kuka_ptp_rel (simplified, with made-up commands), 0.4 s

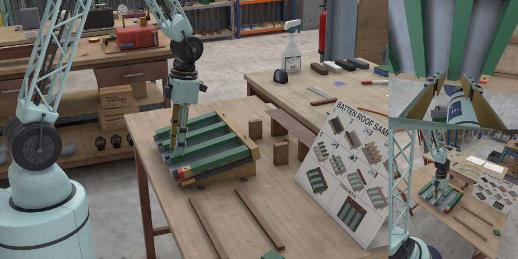R joints 31 21 133 3 35 12, 438 -233 107, -12 11 -99, -72 -69 1, 52. Torso joints 34. Base. Camera -902 -1069 816, 80 46 -38, 47 -88 -6

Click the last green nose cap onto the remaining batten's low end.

PTP_REL {A1 6.63, A2 -2.91, A3 -2.44, A4 -0.32, A5 6.19, A6 -0.89}
GRIP(53.9)
